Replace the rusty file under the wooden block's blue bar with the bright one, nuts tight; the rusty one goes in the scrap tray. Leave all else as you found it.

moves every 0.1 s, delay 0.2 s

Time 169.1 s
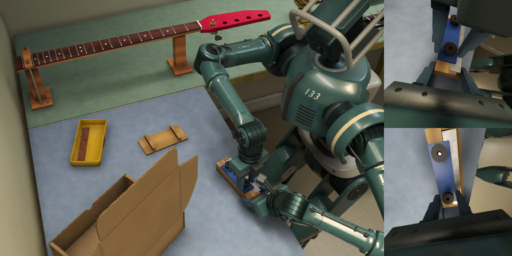C546 R545768448500600500574500567035e518704518 L549777444463567565584494554057e639748380

R500500499500444500500
R500500499500444500500
R500500500500444500500
R499500500500444500500
R500500500500444500500
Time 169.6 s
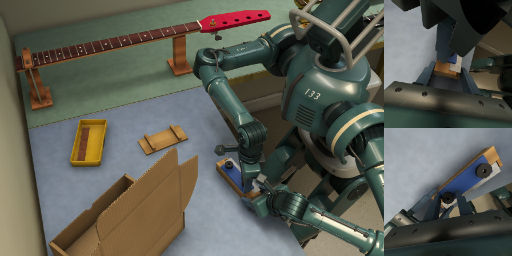C546 R545768448500600500482500598035e517708518 L549777444463567565584494554057e639748380

R500501500500444500500
R500501500500445500500
R500500499500446500500
R500500499500455500500
R500500500500469500486
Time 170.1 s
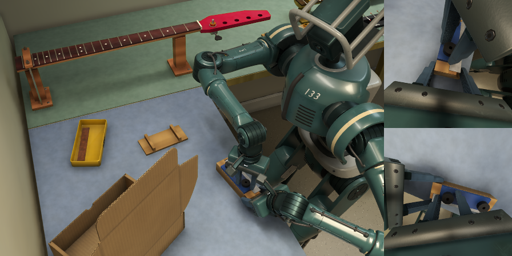C546 R545768448500600500407500538035e517711518 L549777444463567565584494554057e639748380

R500500500500493500500
R500500500500517500500
R500500500500537500500
R500500500501549500500e502493498
R500500500501555500500
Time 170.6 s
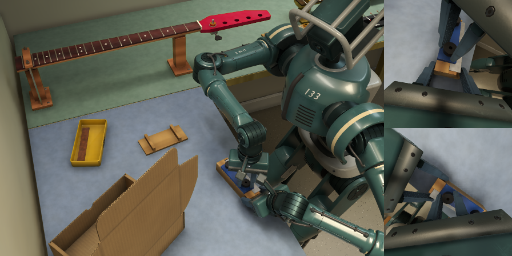C546 R545768448500600500401501514025e517712518 L549777444463567565584494554057e639748380

R500500500500556500500
R500500500500556500500
R500500500500556500500
R500500500500556500500
R499500500501555500500
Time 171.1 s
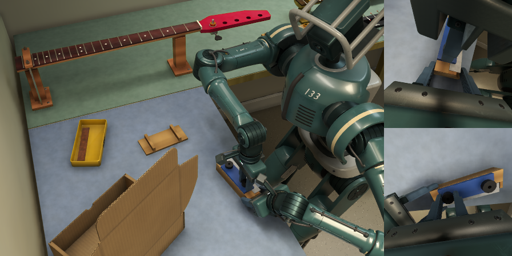C546 R545768448500600500464500593025e517709518 L549777444463567565584494554057e639748380

R499500500501555500500e502491500
R499500500501556500500
R500500500501556500500
R500500500501556500500
R500500500500556500500
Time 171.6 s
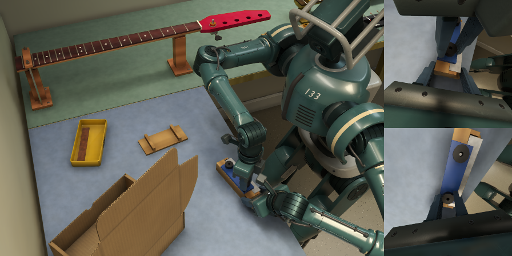C546 R545768448500600500550500586025e518706518 L549777444463567565584494554057e638748380

R499500500500556500500
R499500500500555500500
R499500500501556500500
R500500500501556500500e505488499
R500500500500556500500
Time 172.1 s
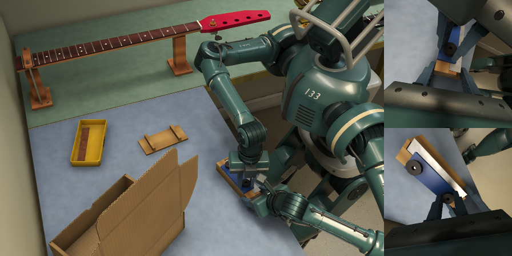C546 R545768448500600499600500503025e519702518 L549777444463567565584494554057e638748380

R500500500500555500500
R500500500500556500500
R500500499500556500500
R500499499500556500500
R500499499500555500500
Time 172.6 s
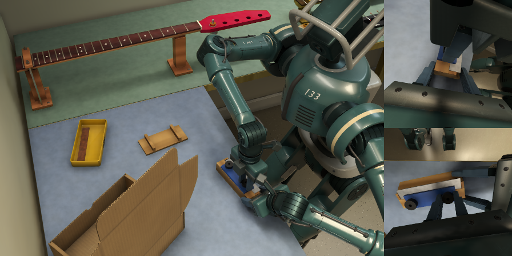C546 R545768448500600500547500412025e521696518 L549777444463567565584494554057e638749380

R500499499500555500500
R500499499500555500500
R499499499500554499500
R499499499500545499500e509486498
R499499499500533500500
